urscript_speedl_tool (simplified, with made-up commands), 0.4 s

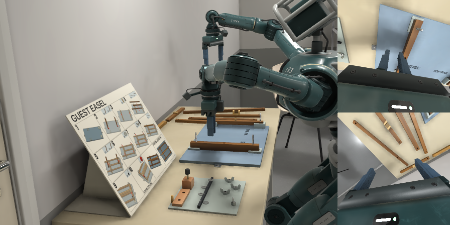R 204 270 1961, 1 100 1, -66 1 -75, 110. L 127 442 1371, 0 100 0, 30 0 95, 24. Base. Camera 1323, -2 26 97, 100 6 0

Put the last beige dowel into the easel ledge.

right: speedl(in_tool([0.000, 0.000, 0.000, 0.00, 0.00, 0.00]), a=5)
right: rq_move(0)
left: speedl(in_tool([0.022, -0.230, -0.003, 0.00, -0.01, 0.00]), a=5)
left: rq_move(199)
set_base([0.000, 0.000, 0.000])
